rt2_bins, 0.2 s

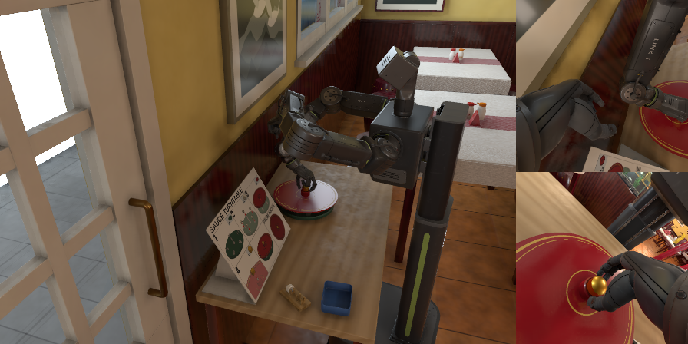R 409 10 90, 1 0 -100, -99 -15 -1, 39, tips 12 13 104, 20 65 105, 5 65 105, -8 33 55, -18 32 50. L 468 130 360, 0 -1 -100, -87 50 0, 24, tips 13 -14 104, 13 -65 105, 5 -36 63, -8 -34 55, -17 -33 50. Base. Camera -182 1426 994, 44 -76 -47, -87 -49 -3

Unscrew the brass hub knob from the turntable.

0 128 128 128 127 127 37 130 128 128 128 128 128 128 128 128 128 128 128 128 128 128 128 128 128 128 128 128 128 178 128 128 128 128 128 128 128 128 128 128 128 128 128 128 128 128 128 128
